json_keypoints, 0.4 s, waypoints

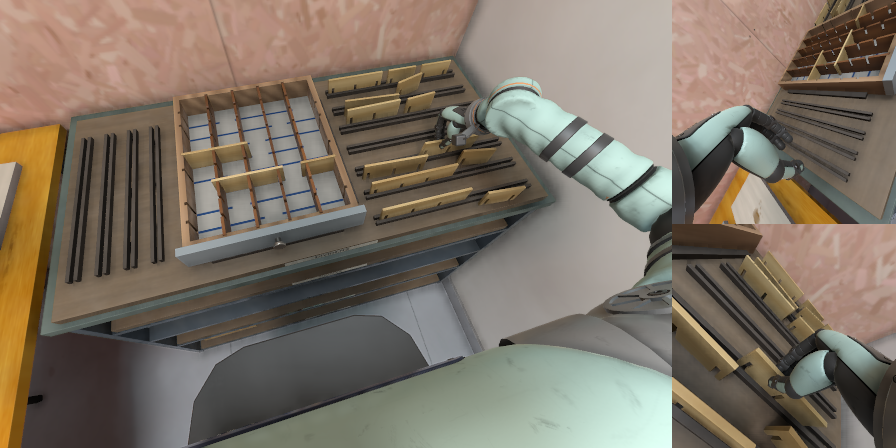R 507 -396 75, 0 1 -100, 100 3 0, 1, tips 13 31 104, 16 44 104, 4 44 106. L 403 389 228, 0 0 -100, -90 43 0, 25, tips 13 -20 104, 18 -58 105, 3 -58 105. Base. Camera 123 -19 587, 42 -15 -89, -27 -96 3
{"right": {"points": [507.5, -397.0, 194.7, 496.8, -396.6, 74.7, 517.7, -396.0, 74.7], "thumb": [13.0, 30.6, 104.1], "index": [16.4, 44.0, 104.5], "middle": [4.2, 44.2, 105.6]}, "left": {"points": [403.2, 389.8, 347.6, 382.9, 398.9, 227.5, 423.8, 379.6, 227.7], "thumb": [12.6, -20.1, 104.0], "index": [17.9, -57.8, 104.9], "middle": [3.1, -58.2, 104.9]}, "base": [0.0, 0.0, 0.000]}

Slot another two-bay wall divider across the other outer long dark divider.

{"right": {"points": [506.8, -394.3, 253.4, 496.5, -394.2, 133.5, 516.4, -393.1, 133.4], "thumb": [15.0, 47.6, 97.7], "index": [16.4, 33.9, 99.8], "middle": [3.9, 37.5, 101.8]}, "left": {"points": [402.9, 389.8, 347.7, 382.5, 399.0, 227.7, 423.6, 379.6, 227.8], "thumb": [12.6, -20.3, 104.1], "index": [18.3, -57.7, 104.8], "middle": [2.6, -58.2, 104.9]}, "base": [0.1, 0.1, 0.000]}
